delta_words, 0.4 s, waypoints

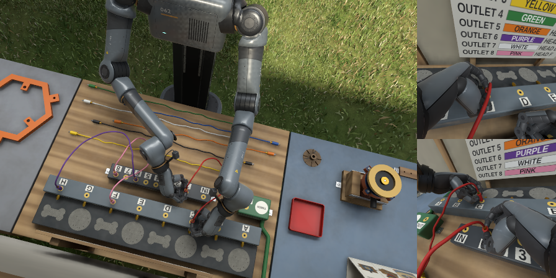R 21 1185 257, 72 69 -6, -20 13 -97, 1, tips 17 33 107, 25 57 109, 6 45 64, -14 43 56. L 46 1164 141, -65 74 17, 11 -12 99, 1, tips 16 -32 108, 25 -56 109, 6 -45 63, -14 -43 56. Base. Camera 1236, 8 92 37, 100 -9 0

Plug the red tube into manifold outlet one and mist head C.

R left 1 down 16 tipaway 1 close 1t504518491i499481486m500500500r500500500 L down 16 tipaway 1 close 1t504480490i499517488m500500500r500500500 B500500500
